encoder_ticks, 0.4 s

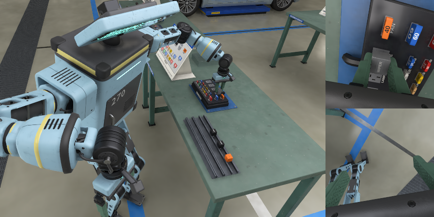R joints -1 114 20 114 112 -84 30, 372 -425 332, 0 0 -100, 0 -100 0, 110. L joints 88 81 -98 80 91 -67 -46, 385 612 77, 0 0 -100, -71 -70 0, 27. Torso joints 490. Base. Camera 633 -694 952, -34 69 -64, 88 47 4
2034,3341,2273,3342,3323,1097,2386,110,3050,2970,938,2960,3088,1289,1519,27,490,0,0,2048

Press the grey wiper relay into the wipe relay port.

2030,3346,2276,3341,3325,1099,2387,110,3030,2956,932,2940,3094,1315,1513,0,490,0,0,2048
